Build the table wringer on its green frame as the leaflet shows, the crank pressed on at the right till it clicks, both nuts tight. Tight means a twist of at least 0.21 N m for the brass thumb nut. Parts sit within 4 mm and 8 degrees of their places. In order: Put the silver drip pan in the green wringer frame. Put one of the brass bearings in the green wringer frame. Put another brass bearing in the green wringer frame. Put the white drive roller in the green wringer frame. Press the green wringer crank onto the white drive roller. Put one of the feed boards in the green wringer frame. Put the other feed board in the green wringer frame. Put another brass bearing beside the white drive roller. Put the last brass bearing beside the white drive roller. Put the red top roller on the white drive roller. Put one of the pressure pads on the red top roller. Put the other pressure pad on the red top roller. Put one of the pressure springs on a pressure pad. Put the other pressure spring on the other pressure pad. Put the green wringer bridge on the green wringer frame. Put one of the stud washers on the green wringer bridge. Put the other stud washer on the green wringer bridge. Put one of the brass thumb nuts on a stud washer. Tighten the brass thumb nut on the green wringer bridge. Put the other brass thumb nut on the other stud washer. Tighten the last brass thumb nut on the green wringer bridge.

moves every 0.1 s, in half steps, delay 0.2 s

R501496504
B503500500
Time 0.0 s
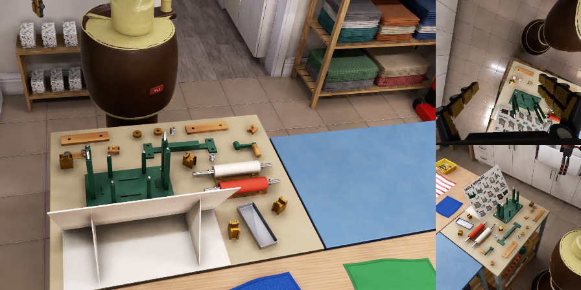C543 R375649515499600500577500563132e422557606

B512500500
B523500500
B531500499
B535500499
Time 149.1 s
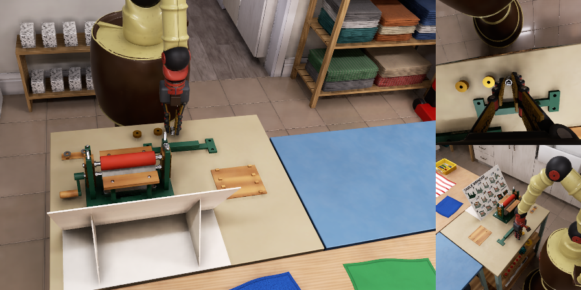C543 R483744533500600500599500517016e468579571

R493440490500500500494
R477418470
R461414449500498500500
R451418432
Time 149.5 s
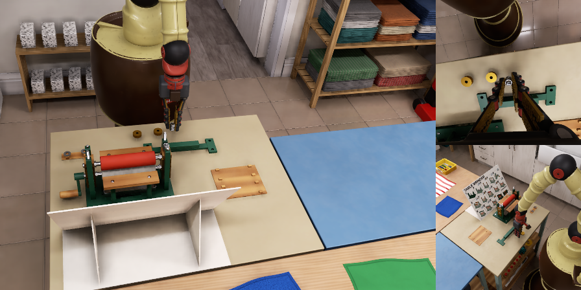C543 R481735530500600500599500517016e464574577

R446424423501496502500
R446428418501496502500
R444432419501496502500
R442434421500496503500
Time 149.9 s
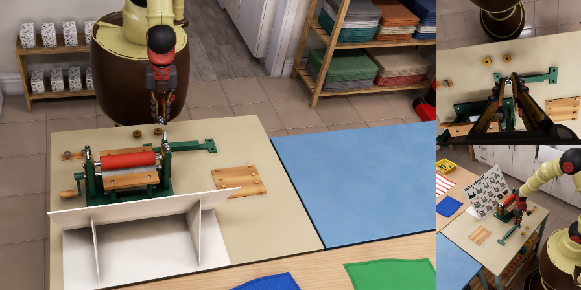C543 R471719515501600500598499519016e457569579

R441436419498496501500
R442438416498496501500
R442440416498496501500
R440442415500496503500
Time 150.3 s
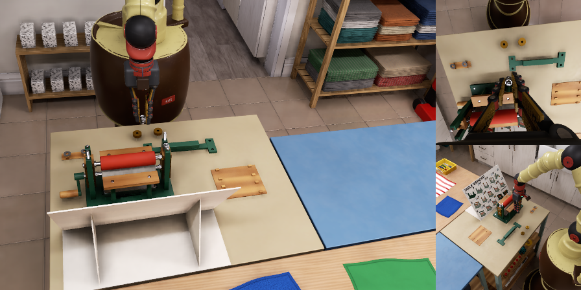C543 R459706498501600501598499522016e452568576

R440444415500496503500
R440448415498496501500
R440452415
R438458414498498501500
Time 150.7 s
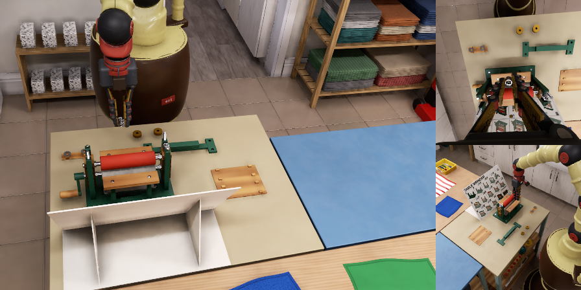C543 R446695480500600501597500525016e448570567

R439466416498496501500
R450492430
R464516449
R482540476
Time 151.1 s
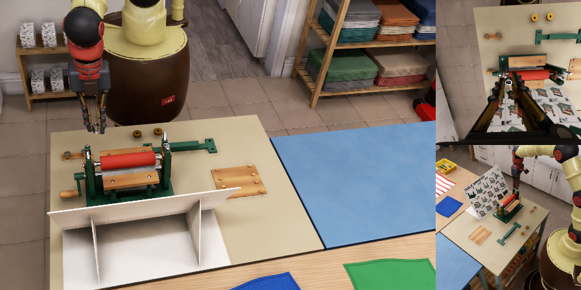C543 R434689462500600501596499527016e443575556

R495548494
R502546506
R502536506
R501526504
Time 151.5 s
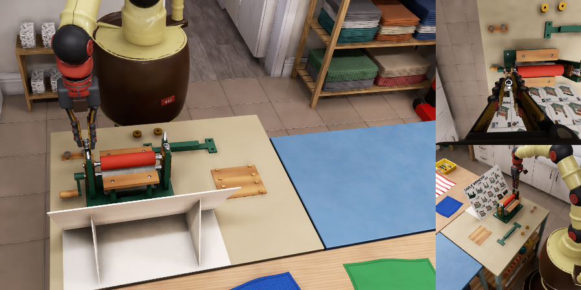C543 R431699458500600501596500527016e442580550

R500518503
R501508502
hold
hold
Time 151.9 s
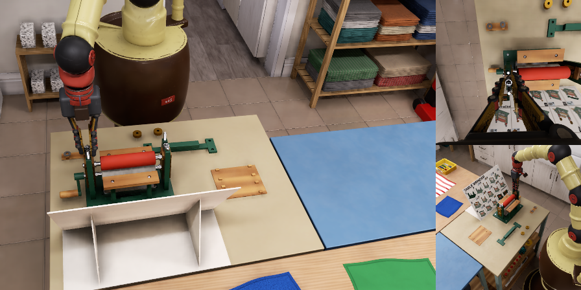C543 R431704458500600500596500527016e442582549

hold
hold
R500496503
hold
R501494504
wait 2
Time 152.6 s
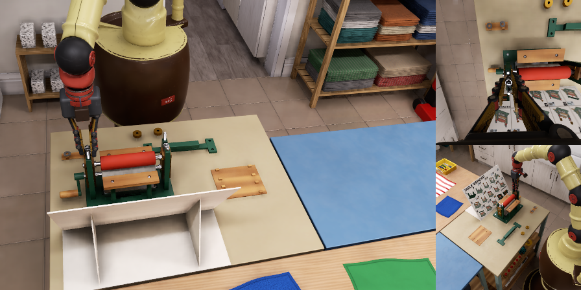C543 R431704458500600500596500527016e442582549

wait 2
R500498503
R500502503
R501504504
R501506504
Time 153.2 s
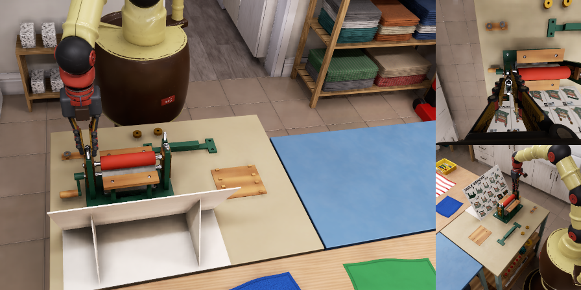C543 R431704459500600500596500527016e442582549

R501508504
R500508503
R500508503
R500508503
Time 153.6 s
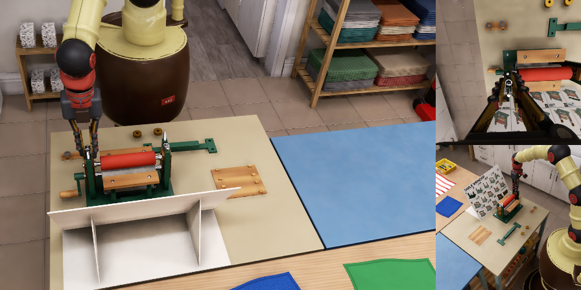C543 R431706459500600500596500527016e442583548

R501506504
hold
hold
hold
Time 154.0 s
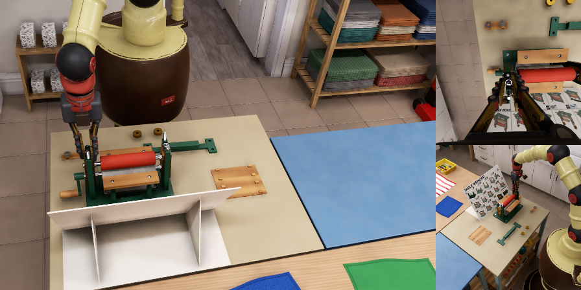C543 R431708459500600500596500527016e441583547

hold
R500496503501500502514
R500496503501500502510
hold
hold
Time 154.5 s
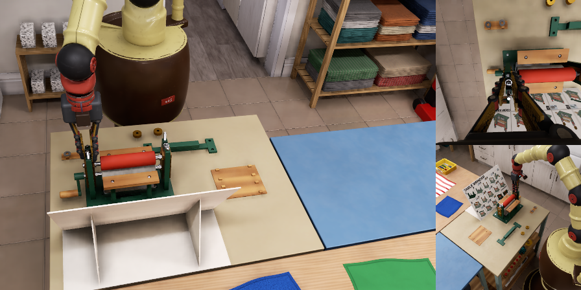C543 R431708459499600501596501527016e442583547

hold
hold
hold
hold
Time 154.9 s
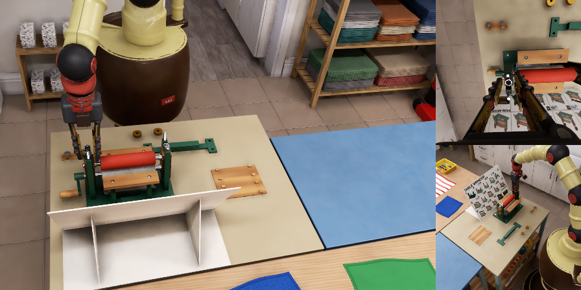C543 R431708459499600501596501527026e442583547

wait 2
R500470503499498498513
R504444505499496498500
R516428518500488500500
R532438536500478500500
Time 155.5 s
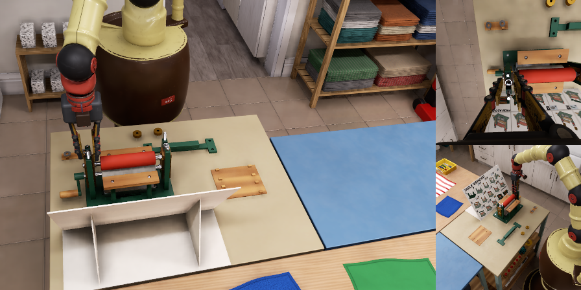C543 R431705458500600500596500528026e442581549

R554462555500468500500
R569490568500460500500
R578514574500454500500
R576524573500450500500
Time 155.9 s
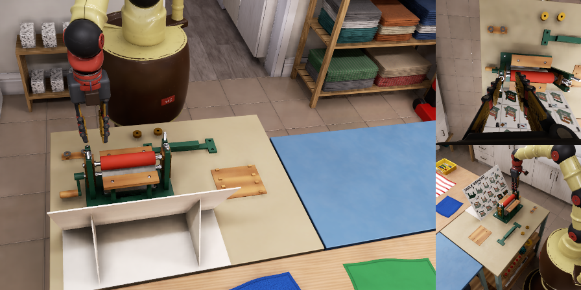C543 R440695467499600500590500544039e447574559

R573532573502448499500
R572536571502446499500
R570542570502444499500
R570546570502442499500
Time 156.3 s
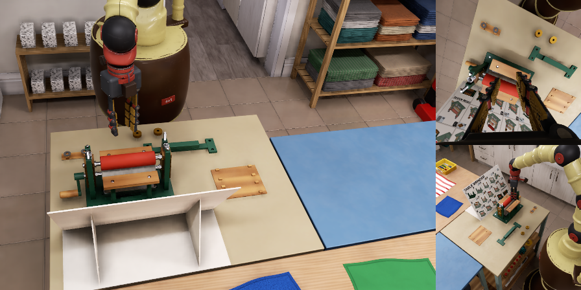C543 R456701481499600500568501574039e453571567

R569548568502444499500
R566550568502444499500
R565554566499446498500
R564556565499448498500
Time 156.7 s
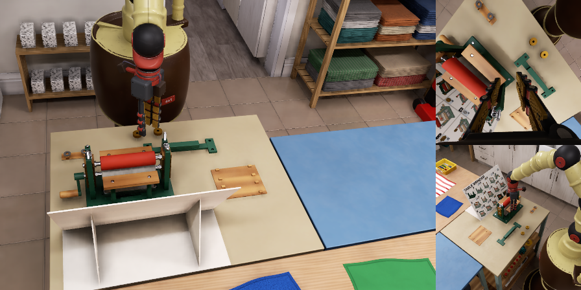C543 R470711495499600500533500595039e459571570

R563560563500452497500
R559564558502454499500
R549566551502462499500
R539562541499470498500
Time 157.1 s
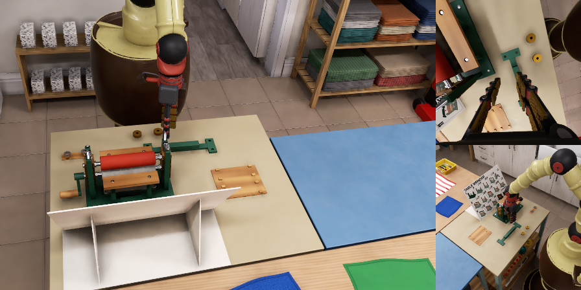C543 R484724507499600500496500600039e466574570

R524546525499480498500
R510530513500488497500
R502512503
R498502501
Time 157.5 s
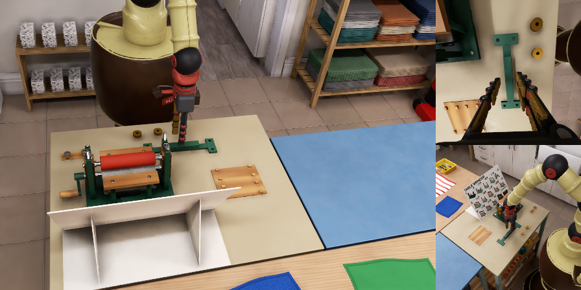C543 R492736514498600499476500597039e471579566

hold
hold
hold
hold
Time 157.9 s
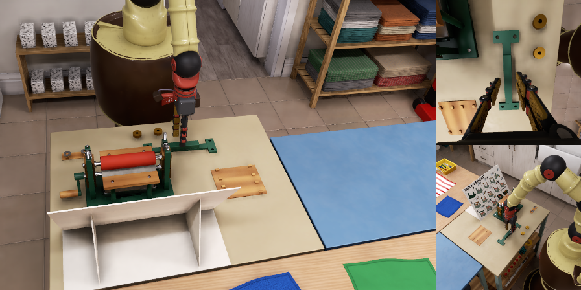C543 R492737514500600500475500597039e471580566

hold
R499498498
hold
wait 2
R500512503
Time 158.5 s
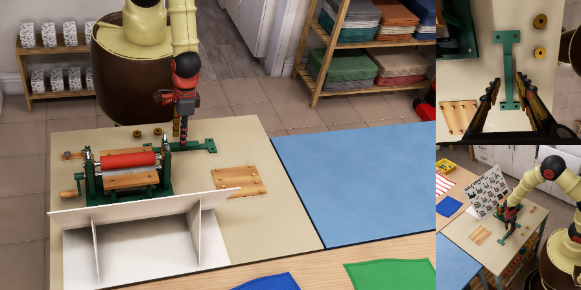C543 R492738514500600500475500597039e471580566

R500526503
R498530504
R498524501500500500473
R498516501
R498510501
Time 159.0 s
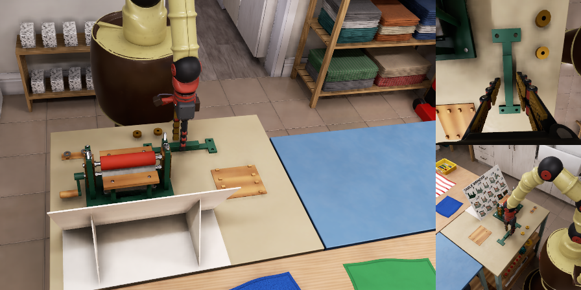C543 R492743514499600500475500597039e472583562

R498504501
hold
hold
hold
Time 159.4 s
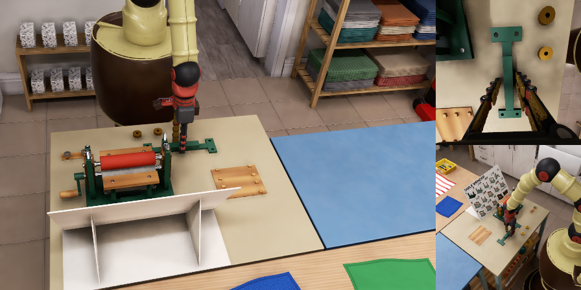C543 R492745514500600500475500597031e473585561

hold
hold
hold
R498468501
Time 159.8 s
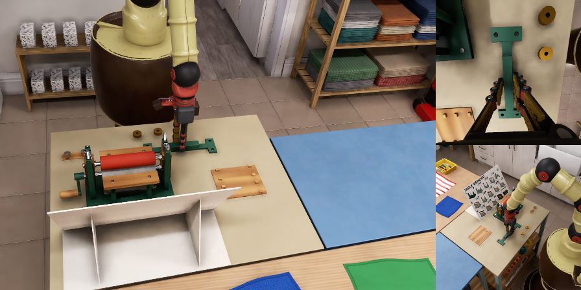C543 R492745514500600500475500597022e473585561

R496438498
R488408484
R478396474
R470394457
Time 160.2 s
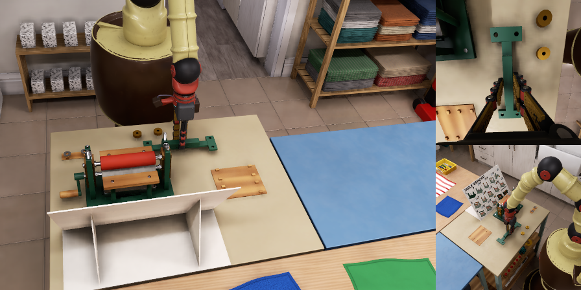C543 R491738513500600500475500597022e470579567

R465400447
R460410440500498500500
R456414435
R452418433498498501500
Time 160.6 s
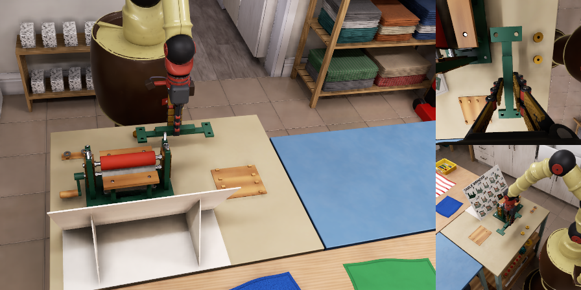C543 R485718505500600500475500597022e463571572

R451420432
R450426430
R449430426
R445436424498498501500
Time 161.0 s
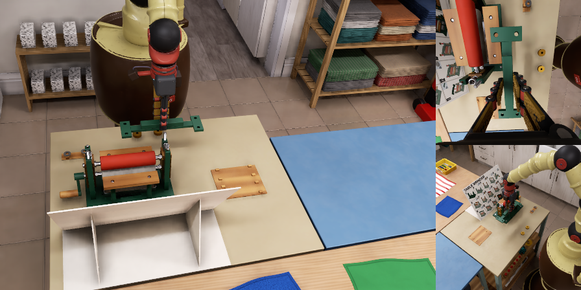C543 R475702491500600500474500597022e458569572

R444442422
R446456425
R451474432
R466500455
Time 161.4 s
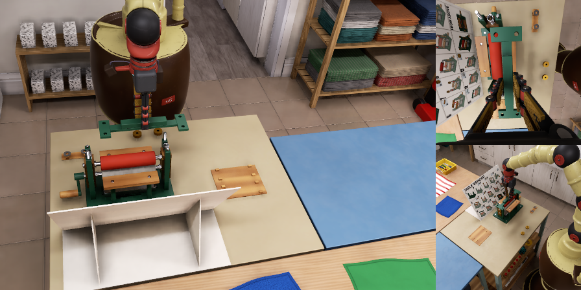C543 R463691474500600500473500596022e454570564

R483516478
R496520498
R501512504
R501504504
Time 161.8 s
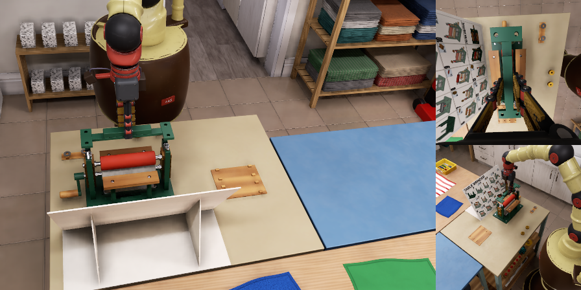C543 R457693465499600500473500596022e452574559

hold
hold
hold
hold
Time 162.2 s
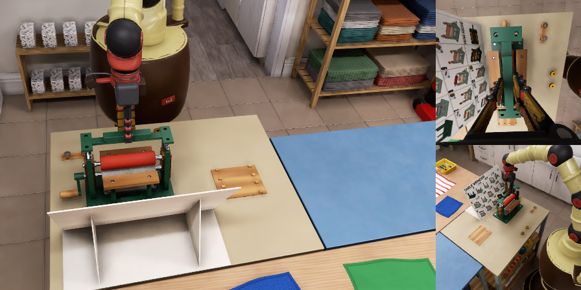C543 R457695466499600499473500596022e452574558

hold
R502490506
hold
R502492506
hold
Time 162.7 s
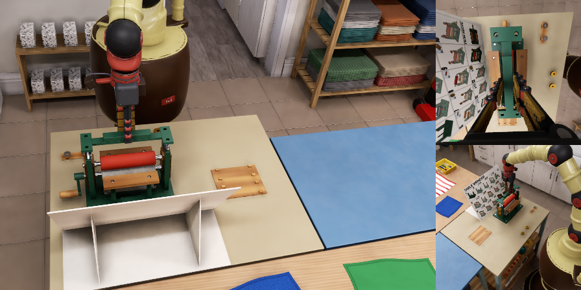C543 R457694466499600499473500596022e452574558

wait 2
R500494503
R498498501
R498500501
R501502502
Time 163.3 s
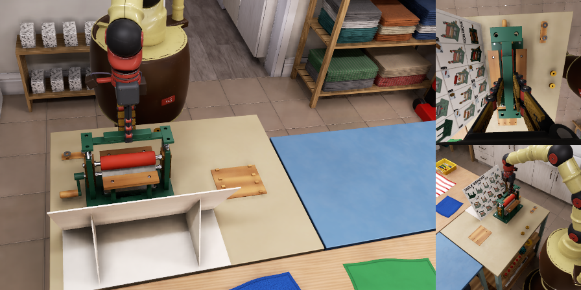C543 R457694466499600499473500596022e452574558

R501502502500500500500
R501504504
R501504504
R501502504
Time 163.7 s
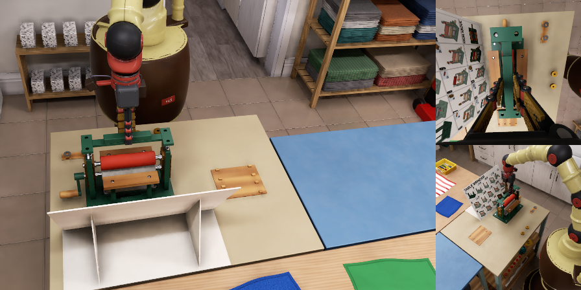C543 R457696465499600500473500596022e453575557

R500502503
R500504503
R500504503
R501504504
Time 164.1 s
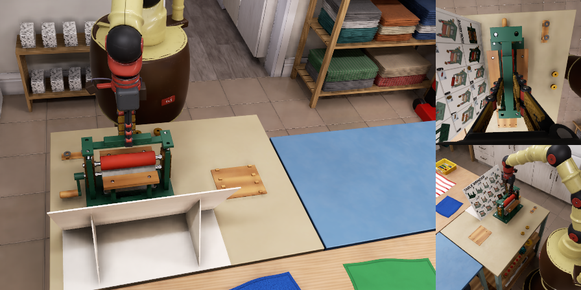C543 R457699465499600500473500596022e453576556

R501504504
R501504504
R500502503
R500504503
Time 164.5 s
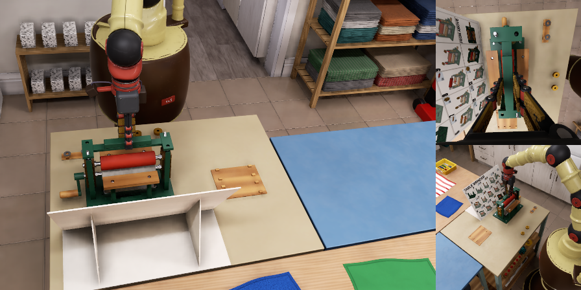C543 R457701466499600500473500596022e453577555

R500502503
hold
hold
R501498504500500500515
